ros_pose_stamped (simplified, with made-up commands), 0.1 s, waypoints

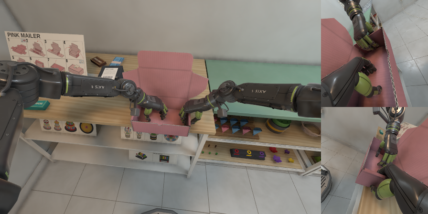R 505 -67 26, -13 10 -99, 18 98 7, 4, tips 16 40 122, 20 58 124, 3 61 124, -12 65 120, -26 74 108. L 519 82 18, 0 0 -100, -36 93 -1, 47, tips 14 -16 124, 20 -78 126, 4 -78 126, -13 -78 121, -27 -80 109. Base. Head 7 48. Camera 95 8 574, 66 8 -74, 12 -99 0
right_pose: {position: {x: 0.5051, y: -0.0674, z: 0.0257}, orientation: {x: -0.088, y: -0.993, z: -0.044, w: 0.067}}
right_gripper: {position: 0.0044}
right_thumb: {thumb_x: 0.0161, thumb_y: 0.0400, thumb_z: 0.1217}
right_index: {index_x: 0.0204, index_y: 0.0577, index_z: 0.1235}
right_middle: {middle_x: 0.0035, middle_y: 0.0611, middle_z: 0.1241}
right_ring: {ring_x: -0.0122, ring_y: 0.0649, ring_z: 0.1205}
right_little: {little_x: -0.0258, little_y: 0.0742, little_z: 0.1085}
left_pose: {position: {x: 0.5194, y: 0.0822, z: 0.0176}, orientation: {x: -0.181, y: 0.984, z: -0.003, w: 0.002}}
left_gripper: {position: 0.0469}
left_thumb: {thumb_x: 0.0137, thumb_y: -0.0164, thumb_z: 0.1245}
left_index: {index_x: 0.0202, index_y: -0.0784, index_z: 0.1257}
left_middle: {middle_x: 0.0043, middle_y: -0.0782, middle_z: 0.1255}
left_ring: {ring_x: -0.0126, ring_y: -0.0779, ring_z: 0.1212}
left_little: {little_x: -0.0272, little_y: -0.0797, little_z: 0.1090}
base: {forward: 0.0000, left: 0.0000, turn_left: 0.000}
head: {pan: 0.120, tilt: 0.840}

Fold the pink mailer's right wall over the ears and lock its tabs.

right_pose: {position: {x: 0.5047, y: -0.0657, z: 0.0077}, orientation: {x: -0.100, y: -0.986, z: -0.053, w: 0.125}}
right_gripper: {position: 0.0000}
right_thumb: {thumb_x: 0.0212, thumb_y: 0.0742, thumb_z: 0.1016}
right_index: {index_x: 0.0204, index_y: 0.0419, index_z: 0.1165}
right_middle: {middle_x: 0.0045, middle_y: 0.0514, middle_z: 0.1202}
right_ring: {ring_x: -0.0123, ring_y: 0.0612, ring_z: 0.1196}
right_little: {little_x: -0.0277, little_y: 0.0700, little_z: 0.1094}
left_pose: {position: {x: 0.5165, y: 0.0837, z: 0.0056}, orientation: {x: -0.177, y: 0.984, z: -0.005, w: -0.002}}
left_gripper: {position: 0.0473}
left_thumb: {thumb_x: 0.0141, thumb_y: -0.0157, thumb_z: 0.1254}
left_index: {index_x: 0.0204, index_y: -0.0788, index_z: 0.1258}
left_middle: {middle_x: 0.0039, middle_y: -0.0779, middle_z: 0.1256}
left_ring: {ring_x: -0.0126, ring_y: -0.0778, ring_z: 0.1212}
left_little: {little_x: -0.0272, little_y: -0.0793, little_z: 0.1090}
